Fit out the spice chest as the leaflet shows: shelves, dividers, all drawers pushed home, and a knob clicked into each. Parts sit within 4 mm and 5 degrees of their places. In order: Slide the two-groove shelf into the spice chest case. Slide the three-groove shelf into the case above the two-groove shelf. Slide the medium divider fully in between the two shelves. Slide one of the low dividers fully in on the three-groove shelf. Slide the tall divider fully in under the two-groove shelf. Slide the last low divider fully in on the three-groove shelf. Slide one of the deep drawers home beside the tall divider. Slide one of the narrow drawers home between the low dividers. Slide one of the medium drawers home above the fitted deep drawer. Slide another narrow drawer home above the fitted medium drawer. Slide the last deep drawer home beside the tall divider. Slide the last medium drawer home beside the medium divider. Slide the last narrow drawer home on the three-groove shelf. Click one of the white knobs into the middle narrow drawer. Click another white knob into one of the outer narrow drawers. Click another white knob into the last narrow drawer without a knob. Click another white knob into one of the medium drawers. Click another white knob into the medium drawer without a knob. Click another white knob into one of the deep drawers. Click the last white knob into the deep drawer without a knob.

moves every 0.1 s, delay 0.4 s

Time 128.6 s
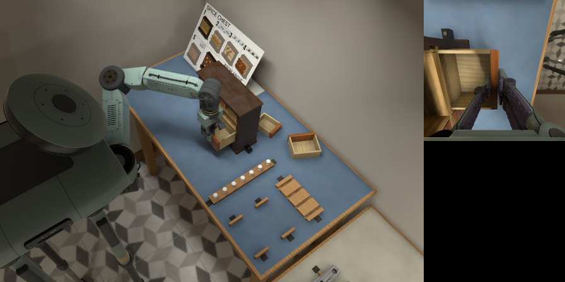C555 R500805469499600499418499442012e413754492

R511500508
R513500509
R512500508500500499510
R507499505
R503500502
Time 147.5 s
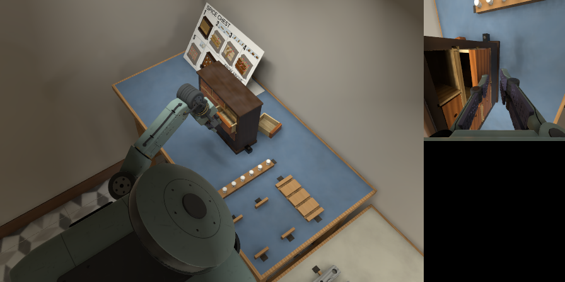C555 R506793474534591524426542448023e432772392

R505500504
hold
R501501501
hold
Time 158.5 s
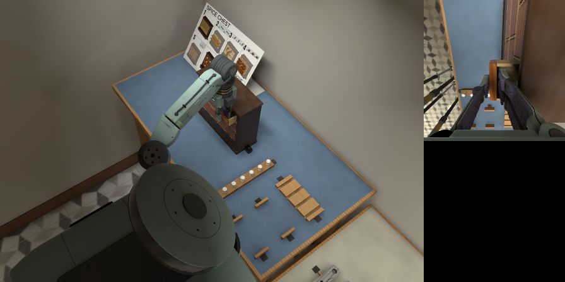C555 R512779471500600501582499558021e457751407

R492477494505500494500e488499491
R485492490508500488500e465509477
R479503486510500485500e451521469
R478510485511500484500e450531467
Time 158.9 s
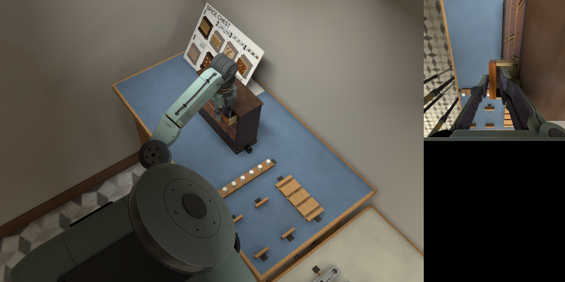C555 R512778471500600501581499558023e458750407

R486519489511500484500
R495524497510500485500
R509518507506500490500
R519510513503500495500e504510509
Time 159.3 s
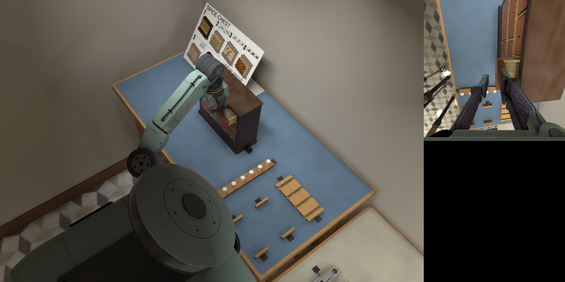C555 R506771468514598511580482557023e446754400

R525503516e513497516
R523501516e515493516
R517500513
R511500508
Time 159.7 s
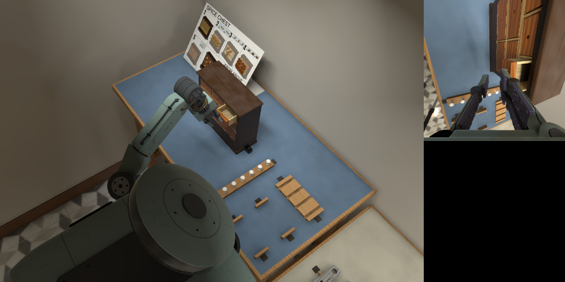C555 R504779466534591525574458553023e433769392

R507499505
R505500504
hold
hold
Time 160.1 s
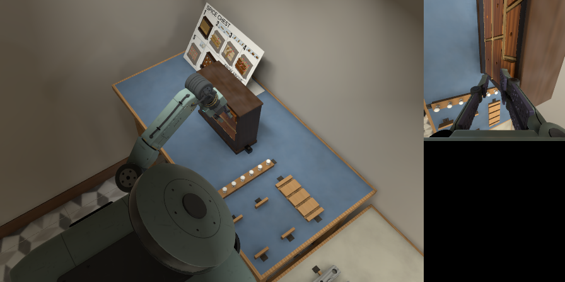C555 R513780472535590525574457552023e439768398

R497499498498500503500
R490497493495500507500
R480495485491500512500e505478497
R473493480489500515500e506472495
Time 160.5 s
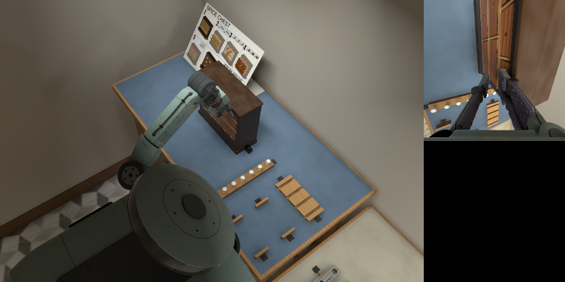C555 R514779473534590525574457552021e440767400

R471492480489500516500
R473492481489500516500
R478494484490500513500
R485496489493500509500
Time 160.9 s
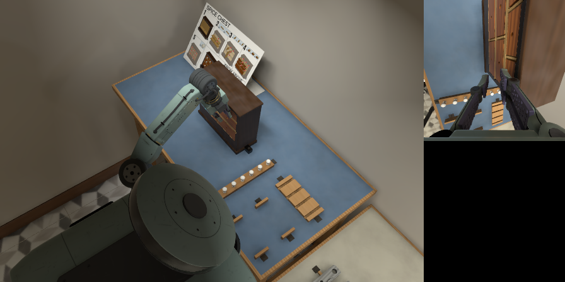C555 R510778470526595519577468555023e442762399

R492498494496500505500
R497500498499500502500
hold
hold
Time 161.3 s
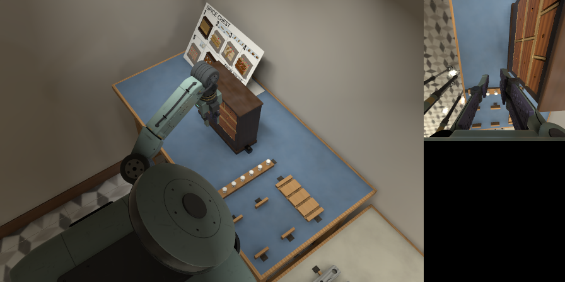C555 R499775463505600504581494558023e444754398

hold
B496504500
B489510500
B482517500
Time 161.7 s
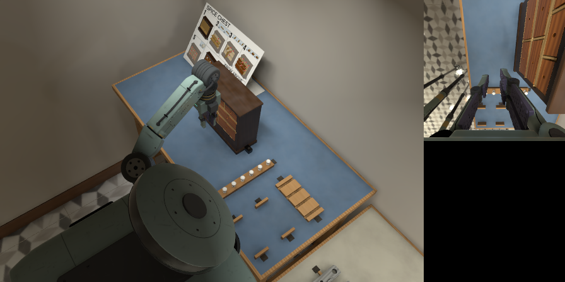C555 R497775461501600501582499558023e445753398

B475523500
B468529500
B463534500
B460537501
B456540501
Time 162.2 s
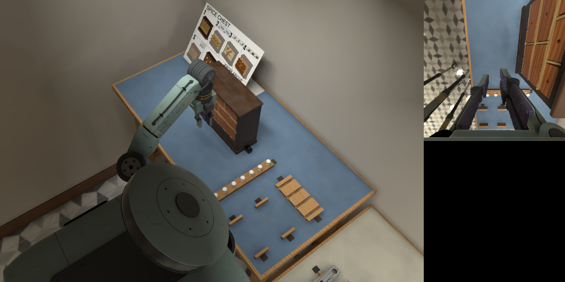C555 R492775462500600501582499558023e439752399

B455540500
B456540500
B457539500
B459537500
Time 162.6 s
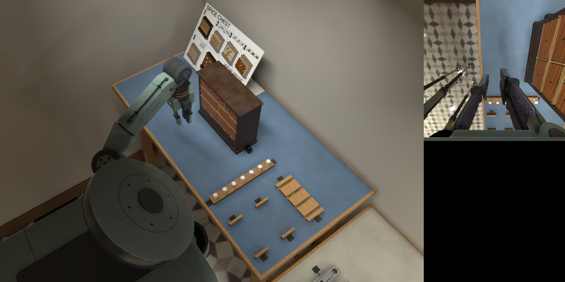C555 R471775465500600501582499558023e419752401

B462534500
B468529500
B474524500
R501500500 B482517500
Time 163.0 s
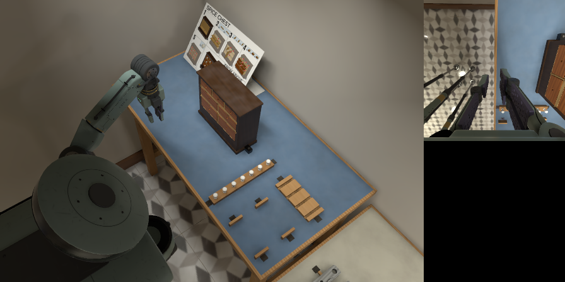C555 R446775468501600501581499558023e394753404

B488511501
hold
hold
hold
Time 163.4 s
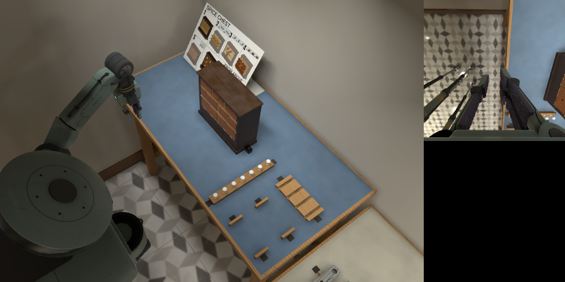C555 R426775470501600501582499558023e374753407

hold
hold
R512504492500500500505e499495496
R525510482e499494496
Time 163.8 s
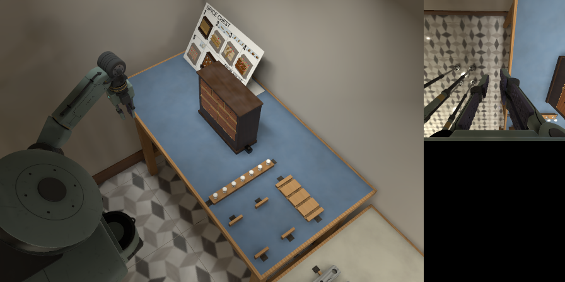C555 R422775471501600501581499558023e370753407

R538514473e501497499
R544517469e504500504
R549518466e507500507
R548518466e510499509
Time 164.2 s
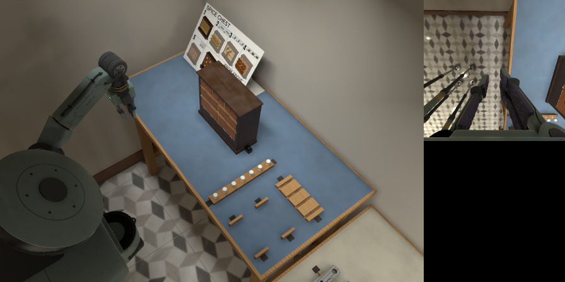C555 R424775470501600501581499558023e370752407

R549519465e515497512
R549519466e518496514
R549518466e522502520
R549519466e526503522
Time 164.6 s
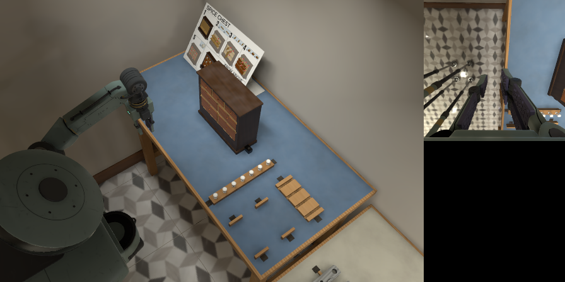C555 R442782457500600501581499558028e372751408

R550519466499500499500e531500521
R550519466e535508526
R548518467e540510527
R549519466e543503522
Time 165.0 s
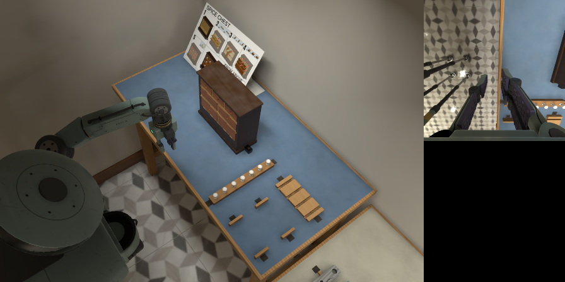C555 R462790442500600501581499558028e379750414

R548518466499501500500e545498517
R546519468e548510520
R536523475e540517518
R523526484e525516512
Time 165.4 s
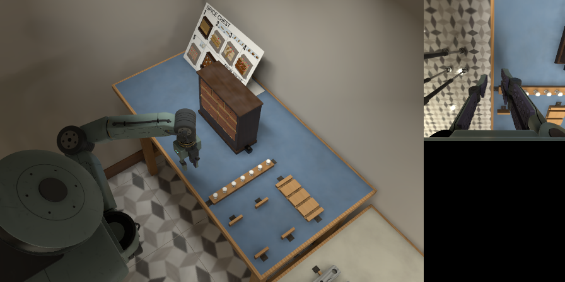C555 R483798428500600501581500558028e394752424

R512527492e512513507
R505526497e502512505
R500516500
R499505500
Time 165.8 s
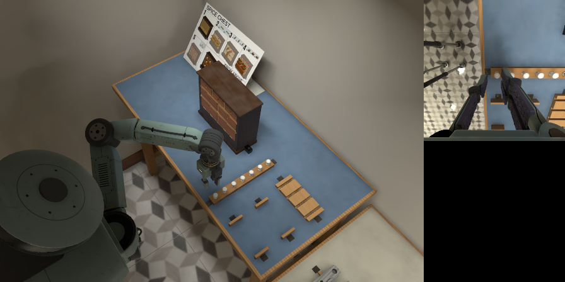C555 R501807414499600500582501557028e414755432

R500500500
hold
hold
hold
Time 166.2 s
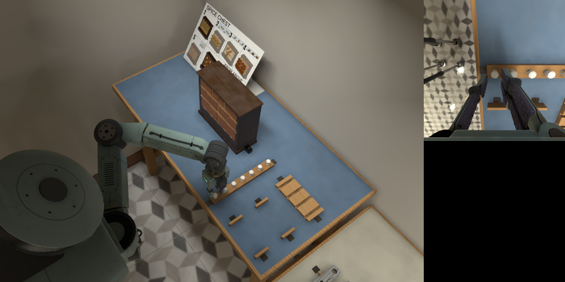C555 R504817412500600500582501557028e417759434

hold
R500507501
R501515501
R501520500
R500519500500499500473
R499512500
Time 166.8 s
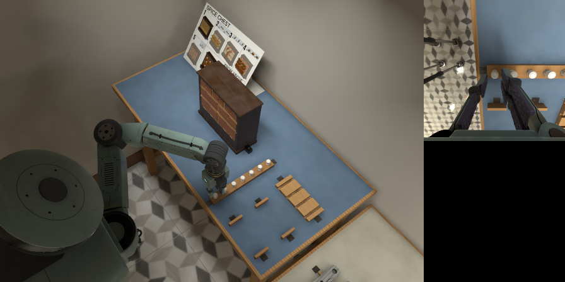C555 R504817412500600500582500557028e417759434

hold
hold
hold
hold
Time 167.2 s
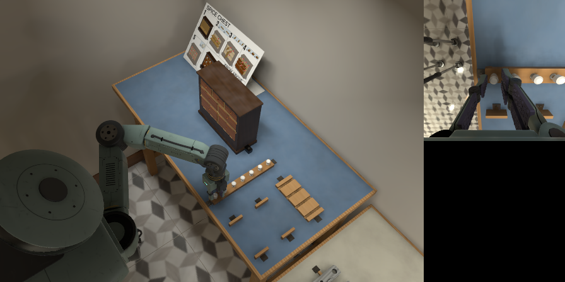C555 R505824412500600500582500558028e417763435

hold
hold
R500498500
R500487500e500490497
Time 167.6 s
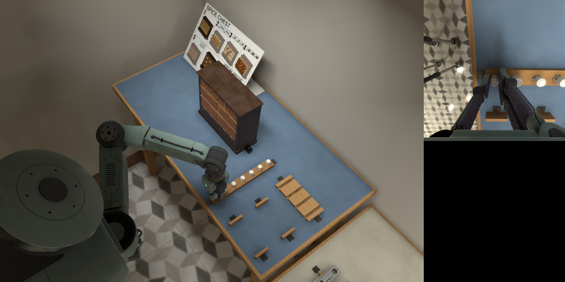C555 R505825412500600500581500558016e417764435

R500475501
R499469504502500498500
R498470509504501495500
R497475519508500489500e472494492
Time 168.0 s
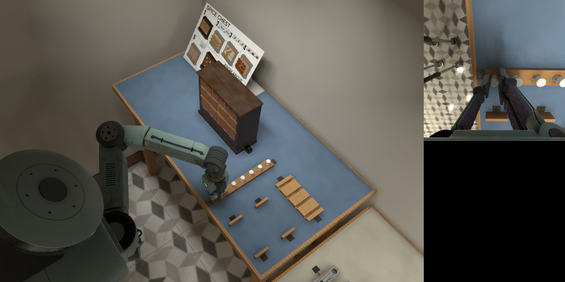C555 R505825412500600500581500558015e417764435

R495481530512500483500e458501489
R492481542516500477500
R491478549519500473500
R491475553521500471500e435537478
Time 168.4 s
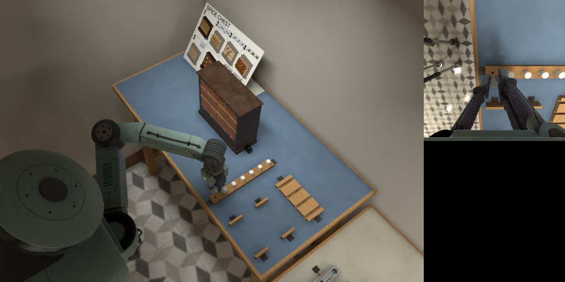C555 R504813414504600503582495558015e414759433

R490474554522500470500e441547474
R489473555522500469500e449560472
R489472556522500468500
R489473554522500469500e473573472
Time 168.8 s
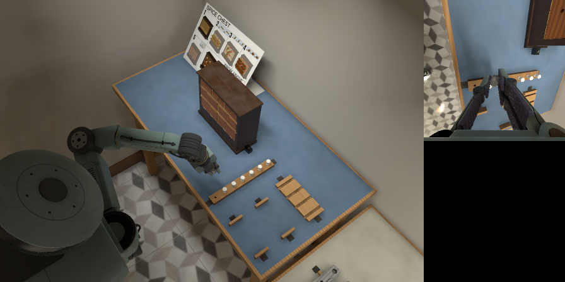C555 R502806428529593521576464554015e392764427

R489474552521500470500
R490477546519499474500
R493483538516499478500
R498489533512500484500
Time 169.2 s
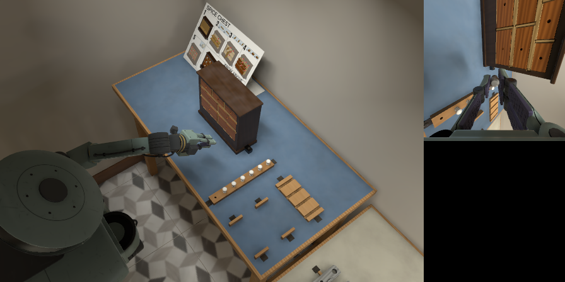C555 R497793454568556547546417533015e371788417

R503494529508500489500
R508500525503500494500
R510503522
R507503513
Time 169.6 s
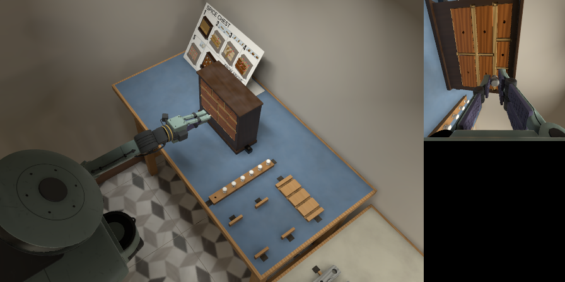C555 R493783473581513557511401507015e368814408

hold
hold
R500500500
hold
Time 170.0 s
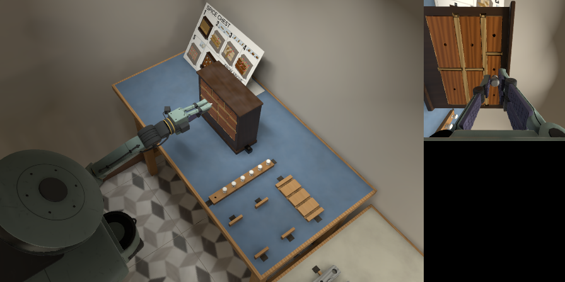C555 R495781484582500557500400500015e373819410

hold
R500500500501500500500
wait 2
R501500501
R505501503
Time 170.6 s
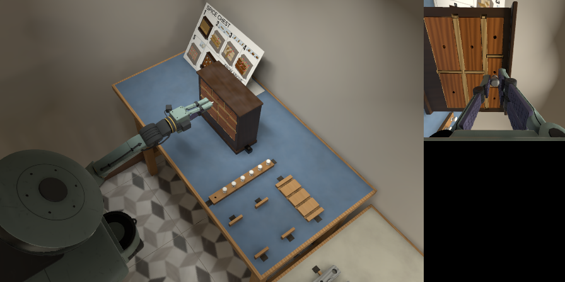C555 R496782486582500558500400501015e374819411

R509501506
R509500506
R508500505
R506500505
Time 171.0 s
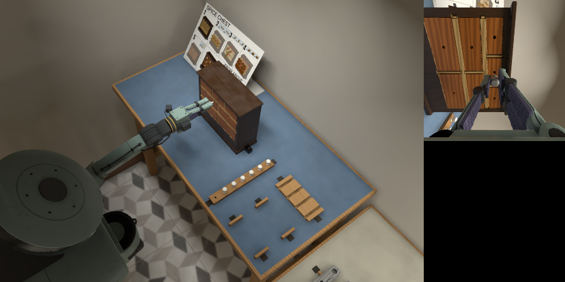C555 R496782486582500558500400500015e374820411

R506500505
R506500505
R506500504
R506500504
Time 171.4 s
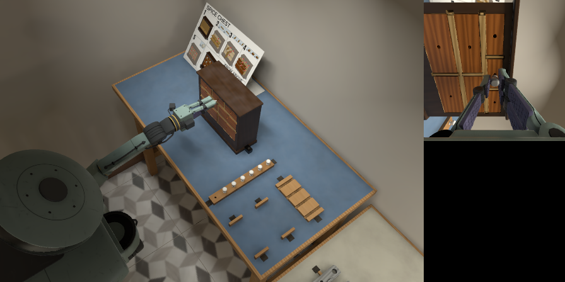C555 R499782488582500558500400500015e377820414

R505500503
hold
hold
R500501500
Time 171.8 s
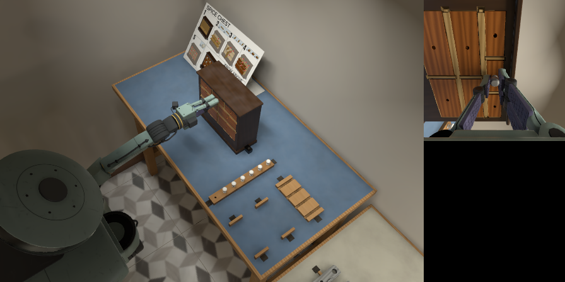C555 R502782490582500557500400500015e380819416

hold
hold
hold
R500500500
hold
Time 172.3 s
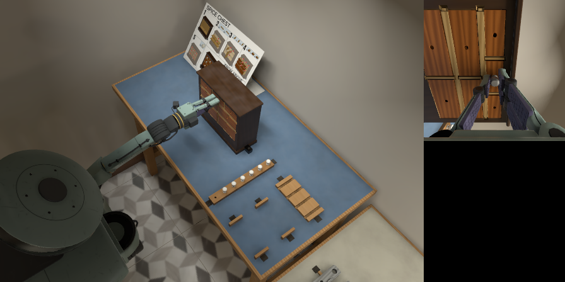C555 R503782491582500558500400500015e380819416

hold
hold
R500500500500500500512
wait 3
R498500499
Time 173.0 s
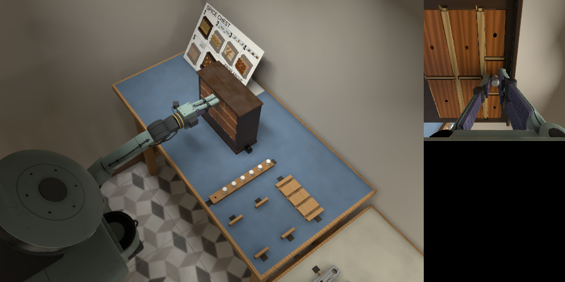C555 R503782491582500558500400500016e380819416

R490500493
R482501485499500501500
R481503477497500504500
R487506471494500508500
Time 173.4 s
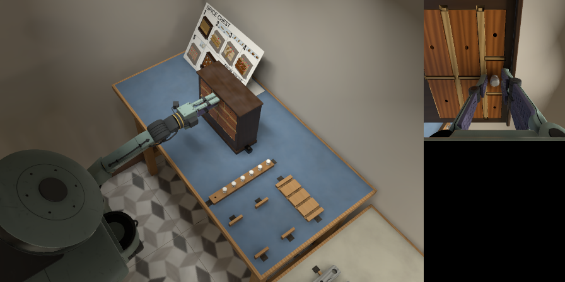C555 R503782491582500558500400500028e380819416

R499510467489500515500
R510514462485501521500
R516518456482501525500
R517520452480500528500
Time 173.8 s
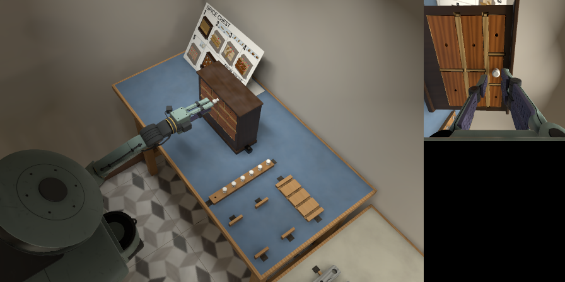C555 R496783483581504558504400502028e374819411

R518521448478500530500
R517520447478500530500e541426527
R517520448479500530500e551432524
R517519448479500530500e561444522
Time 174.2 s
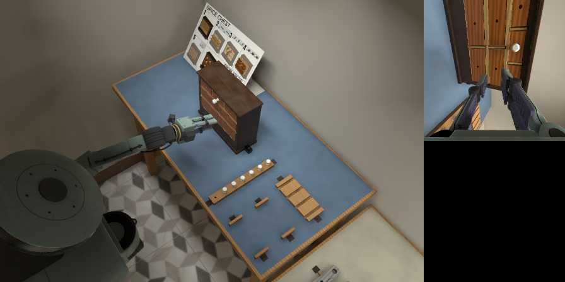C555 R499789466575541552533409524028e371801415

R517519449479500529500e568460520
R516517451479500528500e569471516
R513514458483500524500e560481510
R511514464486501520500e551490507
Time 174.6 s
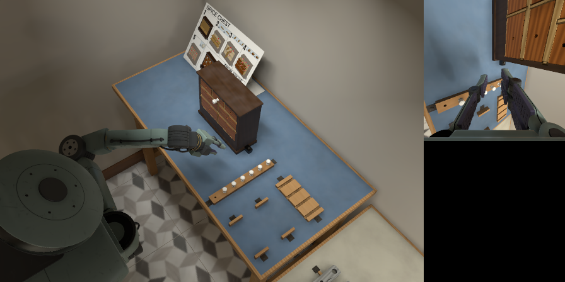C555 R506798444547582534567443548028e387771426

R507519476490500513500e535501505
R505524485493500508500e522508505
R502527493496500504500e510511504
R501524497
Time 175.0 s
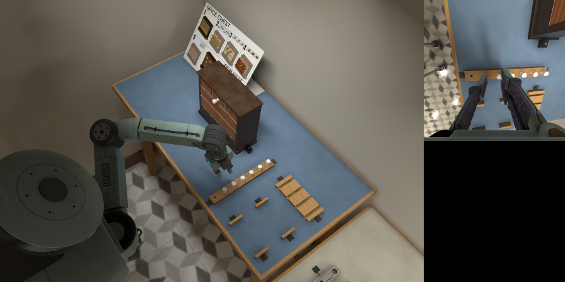C555 R512805424511599509581486557028e415757433

R500514500
R500505500
hold
hold
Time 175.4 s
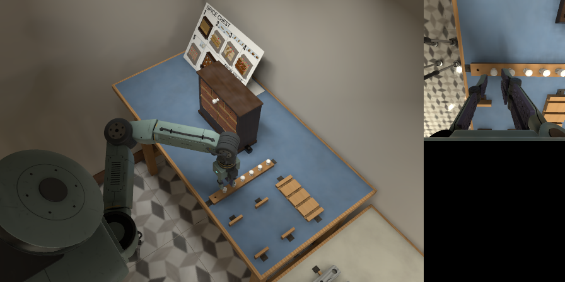C555 R514815419500600500581501558028e425759435

R500507500
R500515500
R500519500
R500518500500500500473
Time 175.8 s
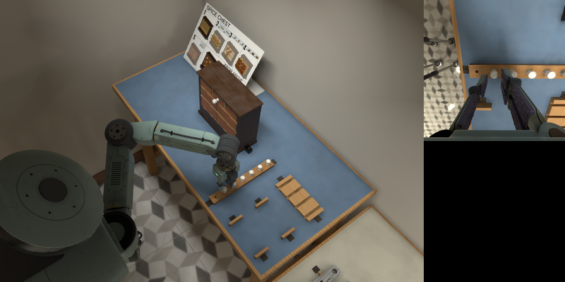C555 R514817419500600500582500558028e425761435

R500512500
hold
hold
hold
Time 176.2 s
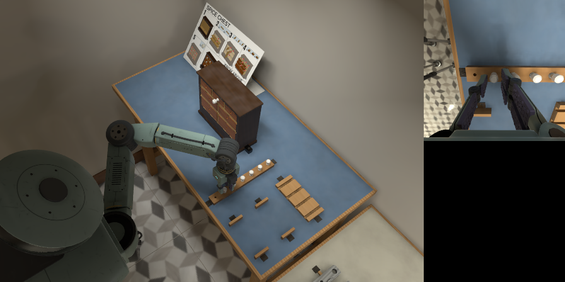C555 R514823419500600500582500558028e425764436

hold
R500497501
R500487501e499491498
R500476501e499485496
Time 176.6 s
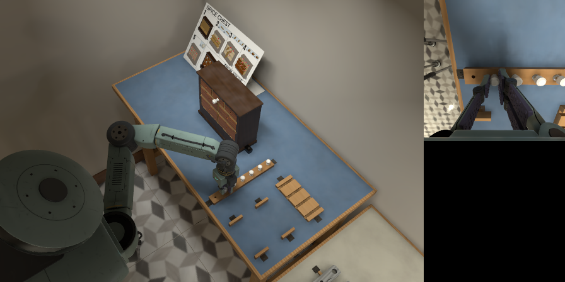C555 R514825419500600500582500558016e425766436

R498469504502500498500e494484495
R496470509503500496500e488487495
R491475520507500491500
R486482531511500485500
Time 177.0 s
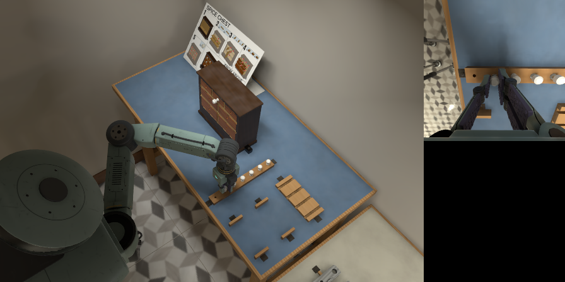C555 R514822419500600500582500558015e425764436

R482483542514500480500e439511490
R479481549516500477500e432520485
R478479552518500475500e431529480
R477479553518500474500e435539476
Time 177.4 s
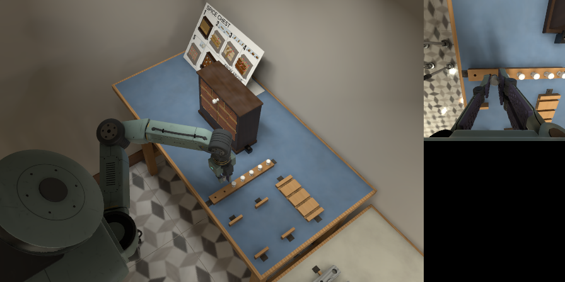C555 R511810425509599507581488557015e419759434

R477478552518500475500e444545474
R476478553519500474500e451552471
R477478552519500475500
R477478552518500475500
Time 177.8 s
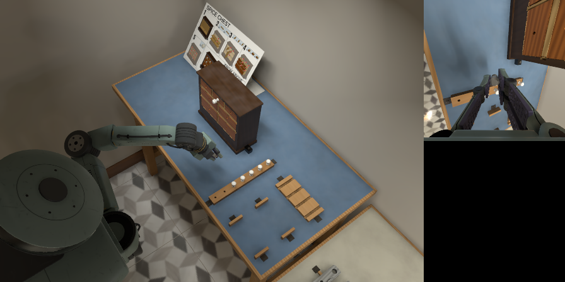C555 R503802445542586530570449550015e392767428

R477478552518499475500e483562475
R477479551518499475500e491558477
R480481545516500477500
R484485539513500481500
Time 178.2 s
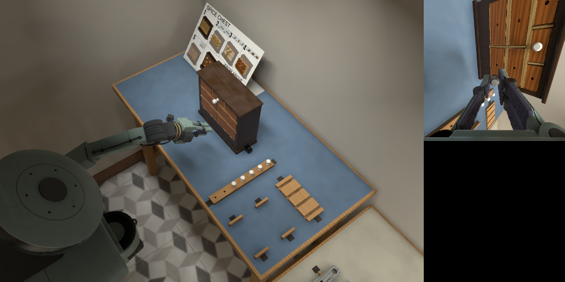C555 R493792468569554548544416531015e371788417

R491491533509500486500
R498495530506500490500
R505499526503500495500
R508502522501499498500
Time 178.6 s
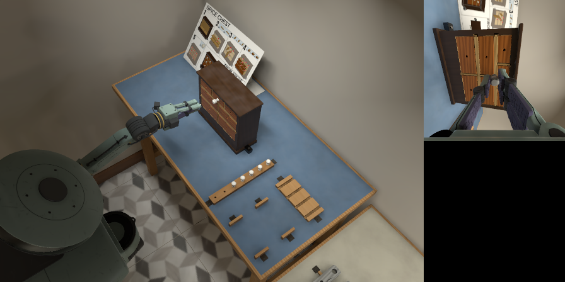C555 R483783488581515557512401508015e366812407

R507502513
hold
R500500500500500500500
hold
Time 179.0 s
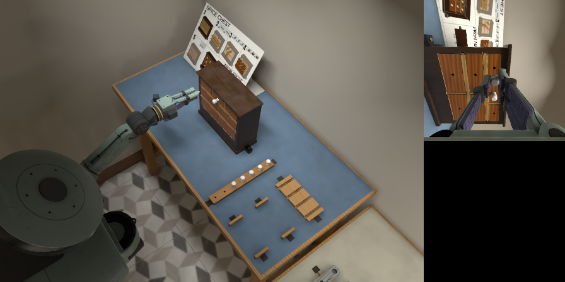C555 R483781500582501557500400501015e371818409

hold
hold
hold
R502500502
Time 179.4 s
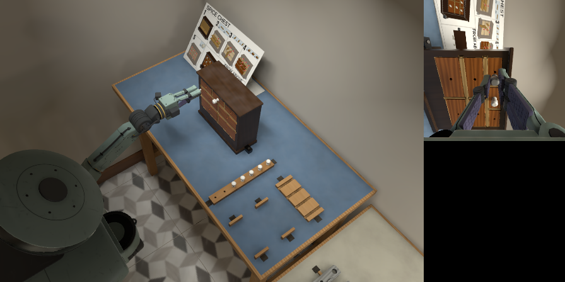C555 R484782503581500558500400500015e373818411

R506499504
R509499506
R509499506
R507500505
R506500505
R506500504
